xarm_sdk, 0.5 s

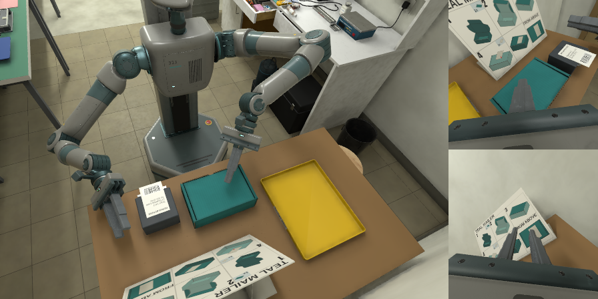R 739 -400 131, 99 14 4, 13 -66 -74, 30. L 701 -46 137, 56 -52 -65, -68 -73 0, 0. Base. Camera 1052 -267 897, -50 28 -82, 39 92 7
right.set_servo_cartesian([739.4, -399.5, 131.3, -86.7, -42.4, -84.2])
right.set_gripper_position(198)
left.set_servo_cartesian([701.2, -46.3, 136.8, 179.7, -49.7, -42.9])
left.set_gripper_position(0)
base.move(0.0, 0.0, 0.0)

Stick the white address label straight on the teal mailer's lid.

right.set_servo_cartesian([622.3, -391.7, 147.0, -92.6, -22.4, -70.0])
left.set_servo_cartesian([723.4, -36.2, 148.9, 180.0, -50.1, -46.5])
base.move(0.1, 0.0, 0.0)
